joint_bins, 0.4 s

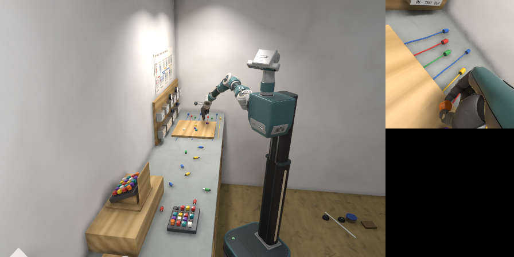R joints 58 110 -121 60 91 -24 72, 21 -844 62, -1 1 -100, -23 -97 0, 5, tips 15 32 124, 16 59 125, 6 44 65, -9 41 57, -21 41 52. Torso joints 776. Base. Camera 979 1096 866, -37 -84 -39, -91 40 0

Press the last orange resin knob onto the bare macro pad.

103 154 168 180 80 126 153 0 128 128 128 128 128 128 128 128 127 127 130 127 128 129 127 128 128 128 128
